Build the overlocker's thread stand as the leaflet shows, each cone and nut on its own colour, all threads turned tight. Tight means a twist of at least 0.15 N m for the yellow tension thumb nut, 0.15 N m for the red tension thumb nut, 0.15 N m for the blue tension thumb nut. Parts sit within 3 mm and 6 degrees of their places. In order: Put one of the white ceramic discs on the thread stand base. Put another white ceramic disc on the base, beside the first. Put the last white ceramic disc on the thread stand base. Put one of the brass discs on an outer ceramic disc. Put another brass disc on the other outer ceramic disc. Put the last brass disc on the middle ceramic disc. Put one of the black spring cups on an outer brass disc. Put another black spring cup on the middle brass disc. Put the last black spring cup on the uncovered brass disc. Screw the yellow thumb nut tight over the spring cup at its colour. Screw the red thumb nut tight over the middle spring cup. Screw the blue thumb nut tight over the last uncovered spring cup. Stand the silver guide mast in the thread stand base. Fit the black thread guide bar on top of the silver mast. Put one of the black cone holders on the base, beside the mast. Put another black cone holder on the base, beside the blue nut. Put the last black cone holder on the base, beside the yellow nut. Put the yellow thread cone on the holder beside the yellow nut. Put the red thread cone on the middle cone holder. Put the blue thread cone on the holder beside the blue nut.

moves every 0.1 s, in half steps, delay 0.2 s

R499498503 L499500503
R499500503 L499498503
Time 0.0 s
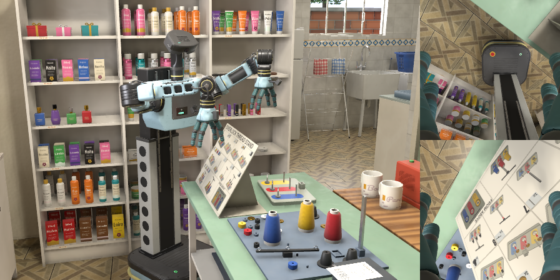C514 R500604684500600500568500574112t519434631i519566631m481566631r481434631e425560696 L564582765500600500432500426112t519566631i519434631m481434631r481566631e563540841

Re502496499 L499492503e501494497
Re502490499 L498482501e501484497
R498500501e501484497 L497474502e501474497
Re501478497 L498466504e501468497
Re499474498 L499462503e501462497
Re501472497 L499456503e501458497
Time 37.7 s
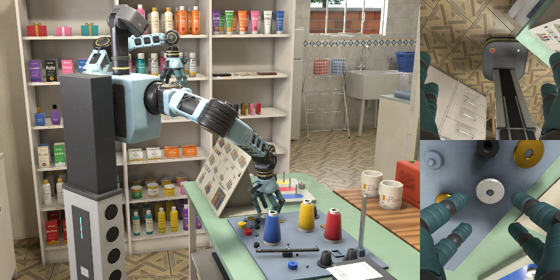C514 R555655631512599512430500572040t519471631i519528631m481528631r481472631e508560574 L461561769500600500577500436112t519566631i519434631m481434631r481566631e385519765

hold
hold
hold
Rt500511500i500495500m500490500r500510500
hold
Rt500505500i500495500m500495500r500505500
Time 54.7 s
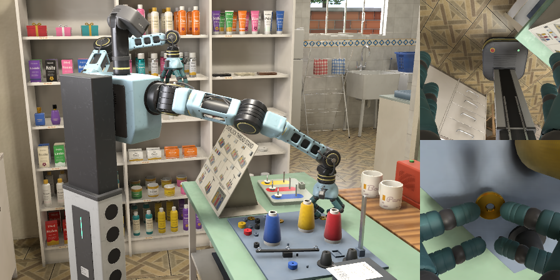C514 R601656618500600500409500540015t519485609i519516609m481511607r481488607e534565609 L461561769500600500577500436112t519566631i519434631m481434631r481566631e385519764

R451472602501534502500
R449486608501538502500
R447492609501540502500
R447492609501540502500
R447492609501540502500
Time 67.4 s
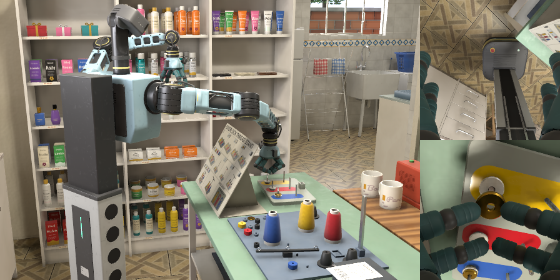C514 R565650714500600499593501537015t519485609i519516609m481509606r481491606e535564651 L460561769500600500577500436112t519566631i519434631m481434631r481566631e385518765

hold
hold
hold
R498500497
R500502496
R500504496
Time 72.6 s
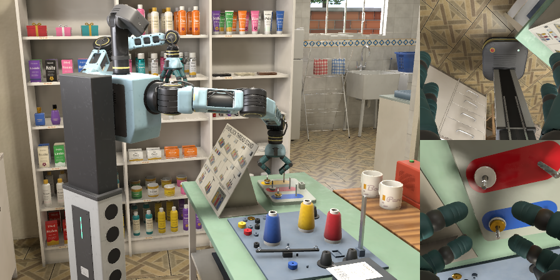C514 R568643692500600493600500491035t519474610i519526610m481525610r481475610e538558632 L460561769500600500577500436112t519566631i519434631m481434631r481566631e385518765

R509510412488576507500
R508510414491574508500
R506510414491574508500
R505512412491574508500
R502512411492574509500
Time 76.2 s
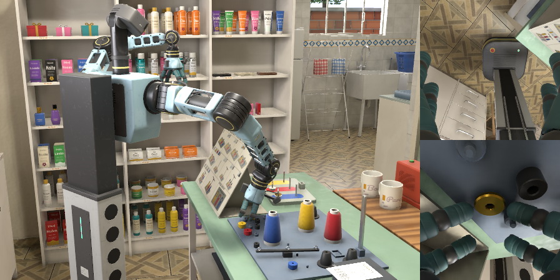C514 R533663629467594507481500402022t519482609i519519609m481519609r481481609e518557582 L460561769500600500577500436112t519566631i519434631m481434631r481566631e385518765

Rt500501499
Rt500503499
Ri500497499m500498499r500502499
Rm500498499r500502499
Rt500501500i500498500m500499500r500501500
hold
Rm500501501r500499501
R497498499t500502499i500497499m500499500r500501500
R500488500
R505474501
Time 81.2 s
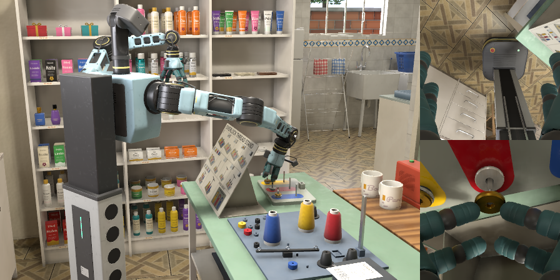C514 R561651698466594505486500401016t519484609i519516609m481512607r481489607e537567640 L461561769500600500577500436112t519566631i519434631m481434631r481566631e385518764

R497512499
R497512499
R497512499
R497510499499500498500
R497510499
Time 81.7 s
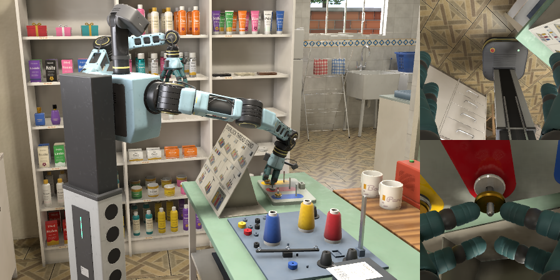C514 R561654698466594505486500401016t519484609i519516609m481512607r481489607e536569642 L460561769500600500577500436112t519566631i519434631m481434631r481566631e385518764

R496510498
R496512498
R497510499
R497506499
hold
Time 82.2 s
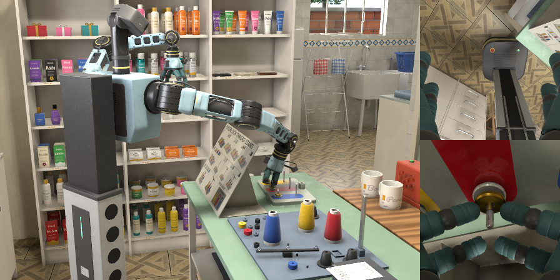C514 R561657698466594505486500401016t519484609i519516609m481512607r481489607e535571643 L460561769500600500577500436112t519566631i519434631m481434631r481566631e385518764

Rt500503498i500495497m500499499r500501499
Rt500504498i500494497m500498499r500502499
R497498499
Ri500493496m500498499r500502499
hold
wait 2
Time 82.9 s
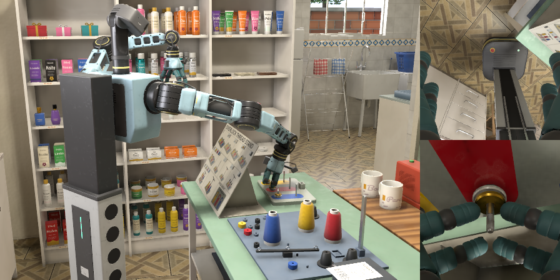C514 R561658699467594505486500401015t519485609i519516609m481510606r481490606e535571643 L460561769500600500577500436112t519566631i519434631m481434631r481566631e385518764

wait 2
Rt500502499i500497498
Rt500499500i500501500
Rt500497500i500503500m500503500r500497500
Rt500495500i500505500m500505500r500495500
Rt500492500i500508500m500512501r500488501
Rt500494500i500505500m500511502r500488502
Ri500503500m500509502r500491502
Rm500505502r500495502
hold
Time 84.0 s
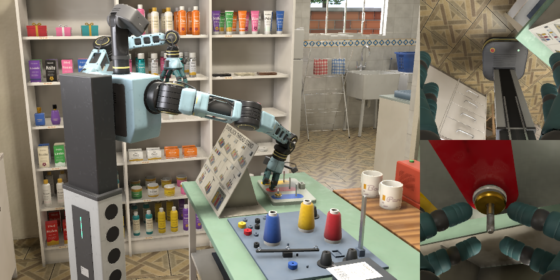C514 R561658699466594505486500401030t519477609i519523609m481518607r481482607e535571643 L460561769500600500577500436112t519566631i519434631m481434631r481566631e385518764

Rm500502501r500498501
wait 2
R498486497
R498470497
R497452499
R497442499
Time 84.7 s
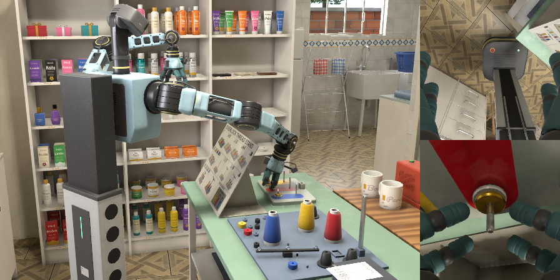C514 R561657698467594505486500401031t519476609i519524609m481524609r481476609e535571643 L460561769500600500577500436112t519566631i519434631m481434631r481566631e385518764

R497446499
R497458499
R496476498
R497488499
hold
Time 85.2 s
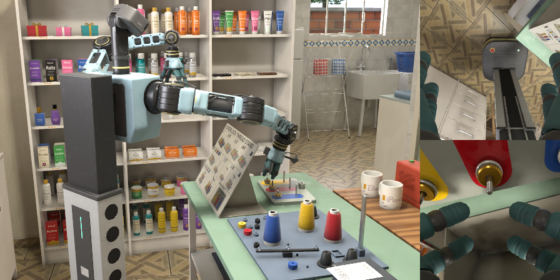C514 R561646698467594505486500401032t519476609i519524609m481524609r481476609e537565638 L460561769500600500577500436112t519566631i519434631m481434631r481566631e385518764

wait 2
Ri500501501
Rt500495507i500505507m500505507r500495507
Rt500483517i500518518m500518518r500482518
Rt500470521i500533521m500533521r500468521
Rt500467514i500533515m500532515r500468515
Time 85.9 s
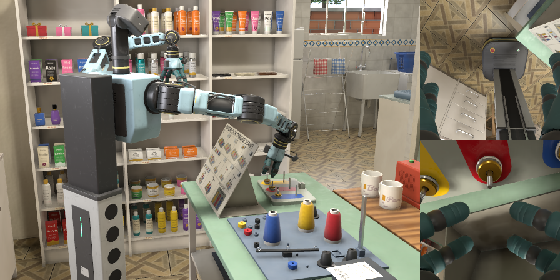C514 R561645698466594505486500401034t519475611i519525611m481525610r481475610e537565638 L460561769500600500577500436112t519566631i519434631m481434631r481566631e385518764

Rt500478506i500526506m500526506r500474506
Rt500487500
Rr500493500
hold
R498494497t500506500i500494500m500493500r500507500
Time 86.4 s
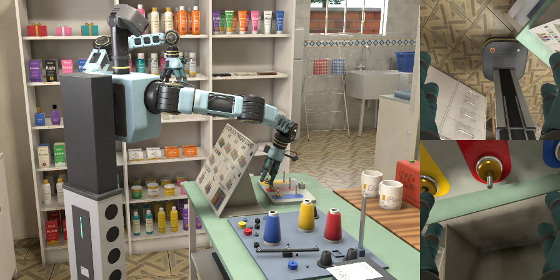C514 R561645698466594505486500401111t519436631i519564631m481564631r481437631e537565638 L460561769500600500577500436112t519566631i519434631m481434631r481566631e385518764

R499480491t500512500i500488500m500488500r500512500
R500464479t500512500i500489500m500488500r500512500
R505454449501500497500t500511500i500489500m500489500r500511500
R511454415500500496500t500512500i500489500m500489500r500511500
R515464390499500494500t500512500i500489500m500489500r500511500
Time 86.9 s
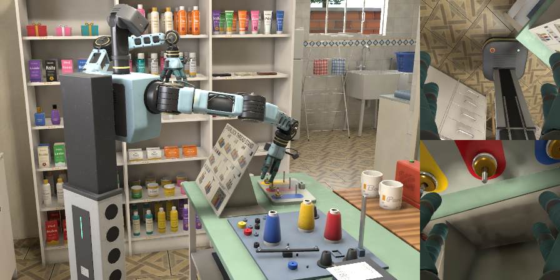C514 R562641696467594505486500401092t519446631i519555632m481554631r481446631e538564635 L460561770500600500577500436112t519566631i519434631m481434631r481566631e385518764

R514472381498502492500t500511500i500490500m500489500r500511500
R515480378498502492500t500512500i500490500m500489500r500511500
R517482377498500492500t500512500i500489500m500489500r500511500
R514484376498500492500t500512500i500489500m500488500r500511500
R510484377498500492500t500512500i500489500m500488500r500512500
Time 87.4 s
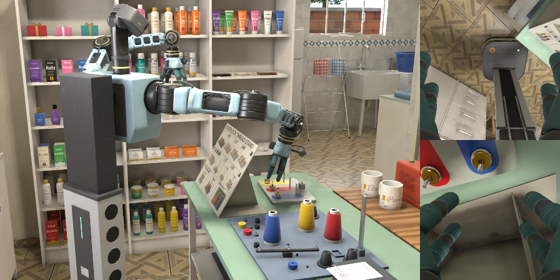C514 R565634671473596505485501401060t519464631i519540632m481539631r481461631e536558613 L460561769500600500577500436112t519566631i519434631m481434631r481566631e385518764

R502484376497500490500t500505500i500488500m500488500r500512500
R497484375497500490500t500505500i500494500m500494500r500506500
R488484375497502490500i500494500m500495500r500505500
R480484378497502490500t500504499i500495499m500495499r500505499e431500417 Le503502501
R470484381497502490500t500501500i500497500m500498500r500502500
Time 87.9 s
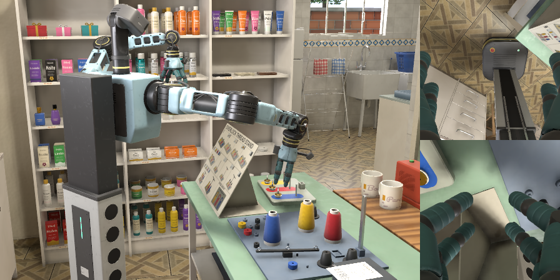C514 R567631643481598504485501401033t519477631i519526632m481524631r481475632e526556591 L461561769500600500577500436112t519566631i519434631m481434631r481566631e385518764

R461486384497500490500
R452486385497500490500t500499500i500499500
R447484388497500490500e397494437
R439484390498502492500e392494445
R434484395498502492500e388492454
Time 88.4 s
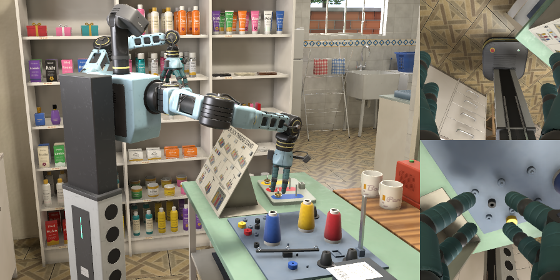C514 R561628618489599502484501401028t519478631i519523632m481522631r481478631e507555573 L461561769500600500577500436112t519566631i519434631m481434631r481566631e385518765

R431486397498500492500e385488465
R430490399498500492500e389488476
R437500411e400492484
R446508423498502497500e423490494
R453520435498500497500e455436503
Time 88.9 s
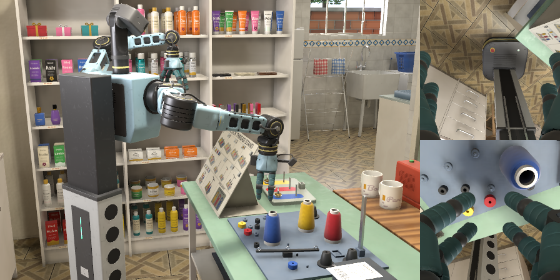C514 R545625592497600501483501401028t519478631i519522631m481522631r481478631e480553563 L460561769500600500577500436112t519566631i519434631m481434631r481566631e385518765

R458544439498500497500e482412508
R460570442498500497500e509418511
R469594458e541452511
R481602474e569474511
R490590487e567498508
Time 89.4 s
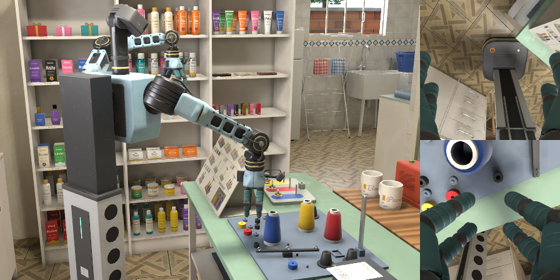C514 R535635577500600500483500402028t519478631i519522631m481522631r481478631e471541563 L460561769500600500577500436112t519566631i519434631m481434631r481566631e385518764

R494568494e550508506
R497538499e527510503
hold
hold
hold
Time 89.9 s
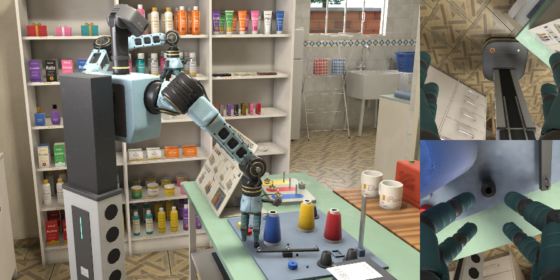C514 R534652575500600500483500402028t519478631i519522631m481522631r481478631e483540565 L461561769500600500577500436112t519566631i519434631m481434631r481566631e385518765

hold
hold
hold
R497510502
R497522502
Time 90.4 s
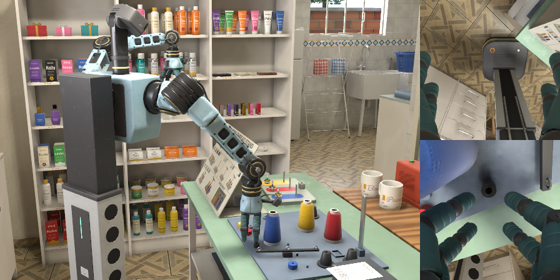C514 R534652575500600500483500402028t519478631i519522631m481522631r481478631e483540565 L461561769500600500577500436112t519566631i519434631m481434631r481566631e385518765

R498528501
R498528501
R498522501
R497516499
R497508499
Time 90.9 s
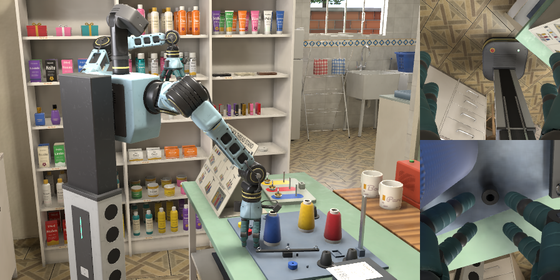C514 R534657575500600500483500402028t519478631i519522631m481522631r481478631e486542565 L461561769500600500577500436112t519566631i519434631m481434631r481566631e385518765

hold
hold
hold
Rt500505501i500494500m500494500r500506500
Rt500510501
Rt500505500i500494500m500494500r500506500
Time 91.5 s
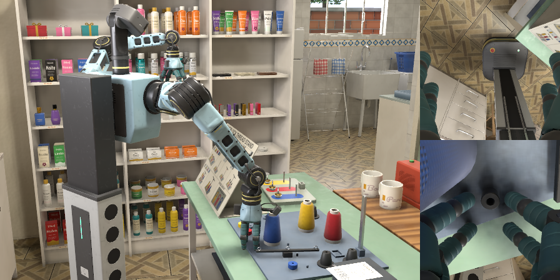C514 R534659575500600500483500402027t519478631i519522631m481522631r481478631e487544565 L461561769500600500577500436112t519566631i519434631m481434631r481566631e385518765

Rt500506500i500494500m500494500r500506500
Rt500503499i500496499m500497499r500504499
Rt500507497i500492497m500493497r500507497
Rt500508496i500490495m500492496r500508496
Rt500507497
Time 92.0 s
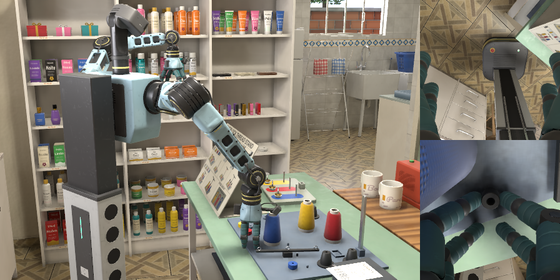C514 R534659575500600500483500402015t519485632i519516632m481514631r481486631e487544565 L461561769500600500577500436112t519566631i519434631m481434631r481566631e385518765

Rt500507498i500488496m500495498r500505498
hold
hold
R497484499
R497464499
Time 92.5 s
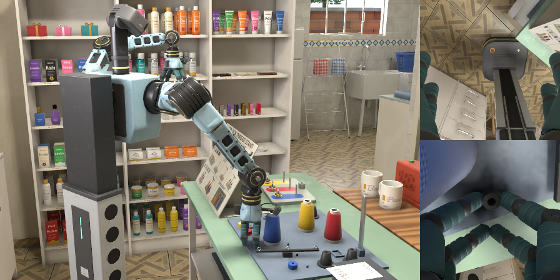C514 R534659575500600500483500402013t519487631i519516631m481507628r481493628e487544565 L461561769500600500577500436112t519566631i519434631m481434631r481566631e385518765

R497434499
R497408499
R502386503e455432510
R510378510500496500500
R532388528501478502500
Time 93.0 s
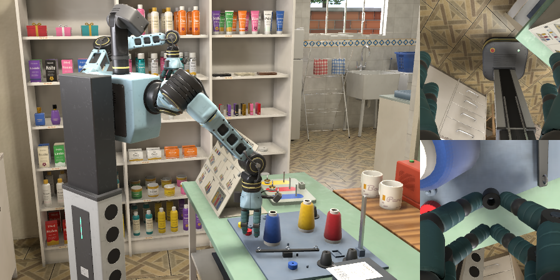C514 R534646575500600500483500402013t519487631i519516631m481507628r481493628e482538565 L460561769500600500577500436112t519566631i519434631m481434631r481566631e385518765

R555410547501458502500
R571452570501440502500
R577488589502428499500
R570512605502420499500
R560518616502414499500e587542514
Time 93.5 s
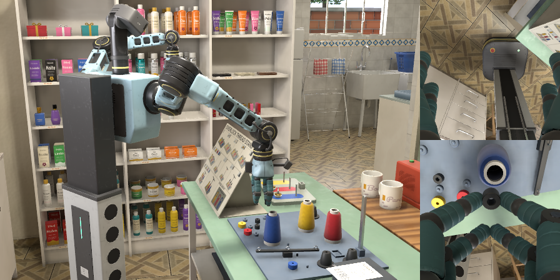C514 R544626585500600499510499401013t519487631i519516631m481507628r481493628e481529568 L460561769500600500577500436112t519566631i519434631m481434631r481566631e385518765

R547520621500410500500e585544520
R538518621502408499500e583544528
R532518620502408499500e579546533
R531518618502408499500
R530518619501408497500
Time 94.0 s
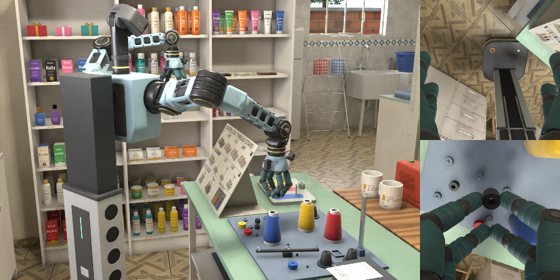C514 R557631611499600500572500430013t519487631i519516631m481507628r481493628e501538572 L461561769500600500577500436112t519566631i519434631m481434631r481566631e385518765

R526520621502408499500
R524520622502410499500
R525518624502410499500
R525518627501414497500
R525520627501418497500
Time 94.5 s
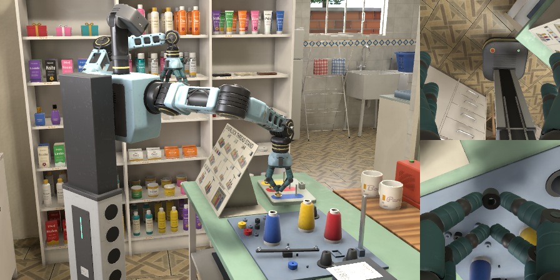C514 R565636639499600500600501496013t519487631i519516631m481507628r481493628e519550583 L461561769500600500577500436112t519566631i519434631m481434631r481566631e385518765

R525522624501426497500
R524522618502436499500
R518526591502454499500
R510526561501472497500
R505518529501488497500
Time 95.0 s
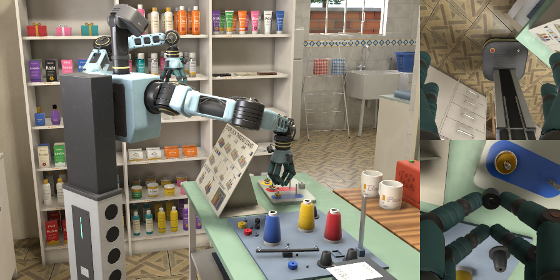C514 R571641667499600500585501553013t519487631i519516631m481507628r481493628e532563603 L461561769500600500577500436112t519566631i519434631m481434631r481566631e385518765

hold
hold
hold
R497498499
hold
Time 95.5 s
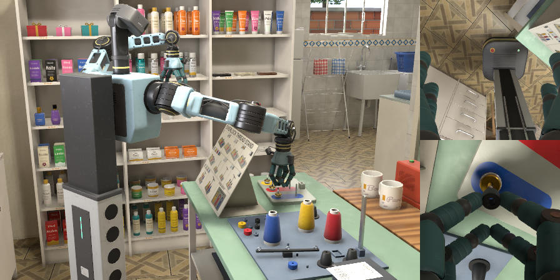C514 R572644673500600500580500561013t519487631i519516631m481507628r481493628e534567610 L460561769500600500577500436112t519566631i519434631m481434631r481566631e385518764

R496500498
R496502498
R496506498
R497508499
R497510499
R497512499
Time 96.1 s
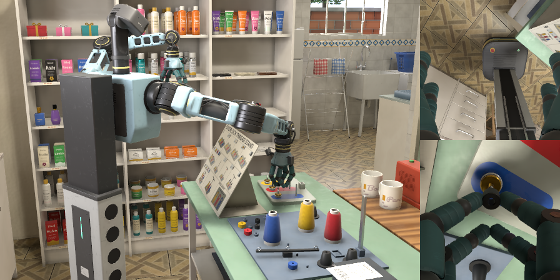C514 R572645673500600500580500560013t519487631i519516631m481507628r481493628e534567610 L460561769500600500577500436112t519566631i519434631m481434631r481566631e385518764

R497512499
R497512499i500487495
R497510499
R497510499
R497512499
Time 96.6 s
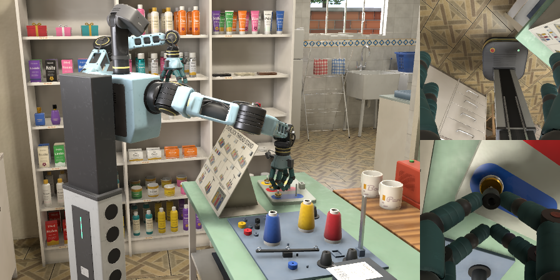C514 R572648673500600500580500560013t519487631i519516631m481507628r481493628e534568611 L461561769500600500577500436112t519566631i519434631m481434631r481566631e385518764

R497512499
R497512499
R497510499
R497510499
R497510499e502498508
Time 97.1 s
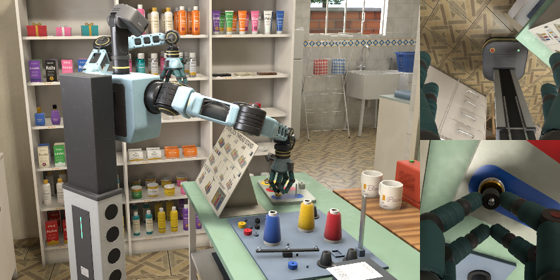C514 R572651672500600500580500560013t519487631i519516631m481507628r481493628e534569612 L461561769500600500577500436112t519566631i519434631m481434631r481566631e385518764

hold
hold
R497500499
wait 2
Rt500503499i500494498m500499500r500501500
Rt500499500i500500501m500501500r500501500
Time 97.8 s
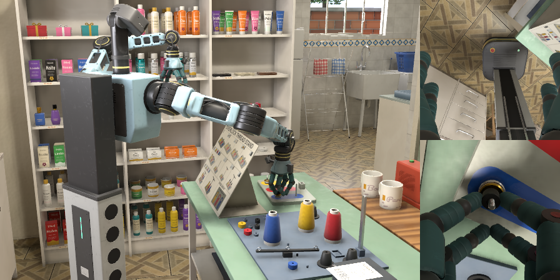C514 R572653673500600500580500560014t519486631i519516631m481507628r481493628e534569612 L460561769500600500577500436112t519566631i519434631m481434631r481566631e385518765

Rt500498500i500502500m500502500r500498500
Rt500496500i500504500m500504500r500496500
Rt500493500i500506499m500508501r500492501
Ri500506499m500509502r500490502
Rt500497500i500502500m500509502r500491502
Rm500506502
Rm500504501r500496501
Ri500499500
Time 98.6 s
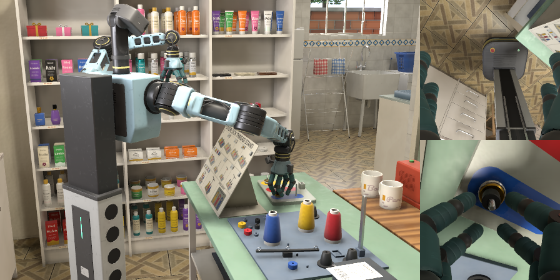C514 R572653672500600500580500560027t519479631i519522631m481515629r481485629e534569612 L461561769500600500577500436112t519566631i519434631m481434631r481566631e385518765

hold
hold
R503482494t500499500i500501500m500502501r500498501
R512468481500498500500
R534468455500494500500
R551478429500490500500m500501500r500499500
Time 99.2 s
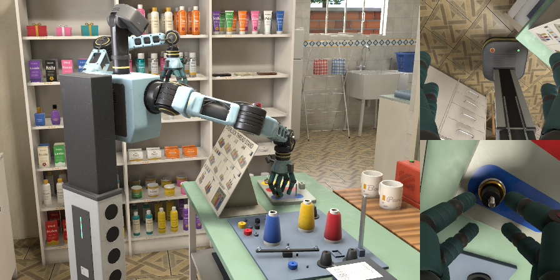C514 R573652672500600500580500560027t519478631i519522631m481521631r481479631e534569612 L461561769500600500577500436112t519566631i519434631m481434631r481566631e385518765

R554490406500488500500
R541496391500486500500
R508498387499482498500i500499500
R475498385499482498500
R446496390500482500500
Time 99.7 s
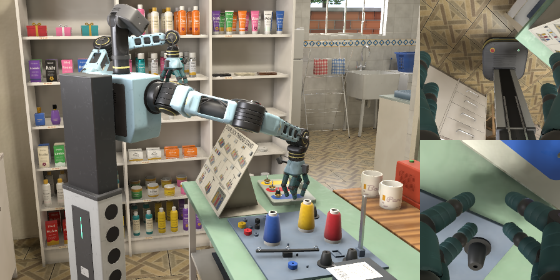C514 R583649653500600500574500567029t519478631i519523631m481522631r481478631e532565605 L461561769500600500577500436112t519566631i519434631m481434631r481566631e385518765

R428498396500482500500
R418498402500482500500
R412500408501482502500e445440437
R411500410499482503500e442446443
R410502411499484503500
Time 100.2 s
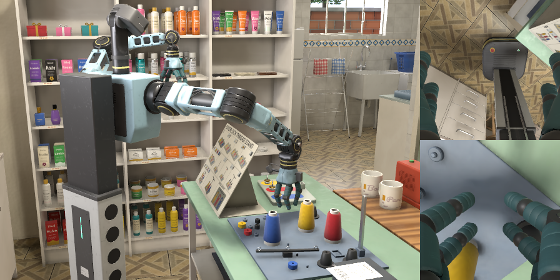C514 R570648629501600500563499577028t519478631i519522631m481522631r481478631e523553587 L460561769500600500577500436112t519566631i519434631m481434631r481566631e385518765

R411502413499486503500
R415506417499488503500
R434512439501492502500
R456518461501494502500
R477514481
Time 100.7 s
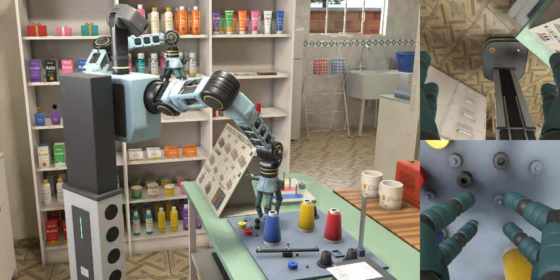C514 R550649609501600500554500584028t519478631i519522631m481522631r481478631e509540576 L460561769500600500577500436112t519566631i519434631m481434631r481566631e385518765

hold
hold
hold
hold
R495510499
